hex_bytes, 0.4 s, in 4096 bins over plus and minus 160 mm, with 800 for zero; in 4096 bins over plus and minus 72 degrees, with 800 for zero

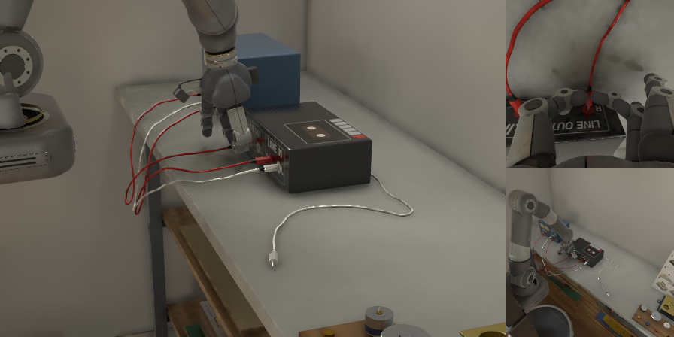R -38 541 1578, 13 98 15, -33 -10 94, 5, tips 0 -16 157, 30 102 174, 0 12 160, -30 95 176. Base. Camera 571, 0 35 94, 100 1 0

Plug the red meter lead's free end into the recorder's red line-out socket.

7CF8037DC7FD8037F3FFF80082D7DD8008008008007B37CF800800800800800800
